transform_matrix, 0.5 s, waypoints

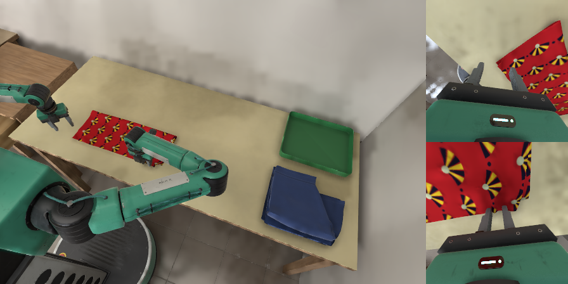R 424 -184 13, 0 0 -100, 1 -100 0, 24. L 429 249 84, 0 0 -100, 71 -71 1, 60. Base. Camera 27 -628 1006, 52 16 -84, 34 -94 4
right matrix: 1.000 0.007 -0.004 0.424 0.007 -1.000 -0.002 -0.184 -0.004 0.002 -1.000 0.013; gripper: 0.024
left matrix: 0.709 0.706 0.004 0.429 0.706 -0.709 -0.004 0.249 0.000 0.006 -1.000 0.084; gripper: 0.060
base: 0.000 0.000 0.000

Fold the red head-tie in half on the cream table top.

right matrix: 1.000 0.006 -0.005 0.423 0.006 -1.000 -0.002 -0.181 -0.005 0.002 -1.000 0.011; gripper: 0.007
